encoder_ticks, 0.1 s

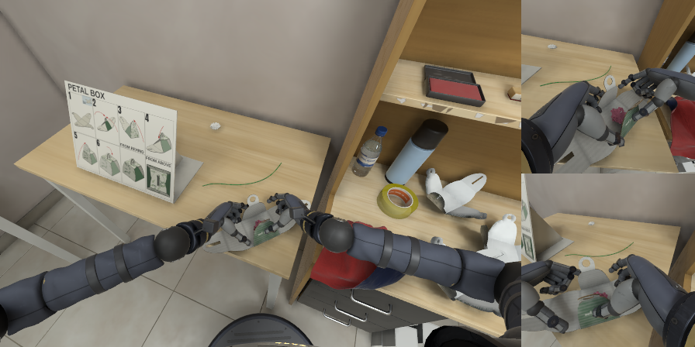R joints 26 46 -69 118 -1 -40 110, 440 -46 54, 9 69 -72, 99 -13 1, 56, tips 15 -2 125, 15 95 125, 7 43 74, -10 40 65, -21 39 59. L joints 24 45 -68 116 8 -31 96, 415 18 52, -3 -72 -70, -100 7 -3, 63, tips 15 6 125, 15 -100 125, 6 -43 74, -10 -40 66, -22 -39 59. Torso joints 748. Base. Head -3 52. Camera 125 -4 652, 62 -3 -79, -5 -100 0
2340,2577,1260,3390,2036,1588,3302,56,15,-2,125,15,95,125,7,43,74,-10,40,65,-21,39,59,2322,2564,1273,3369,2137,1701,3135,63,15,6,125,15,-100,125,6,-43,74,-10,-40,66,-22,-39,59,748,0,0,2048,2015,2639

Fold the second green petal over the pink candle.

2340,2577,1261,3391,2035,1588,3302,56,15,-1,125,15,95,125,7,43,74,-10,40,65,-21,39,59,2313,2560,1281,3372,2126,1691,3141,62,15,5,124,15,-98,125,6,-43,74,-10,-40,66,-21,-39,59,748,0,0,2048,2014,2638
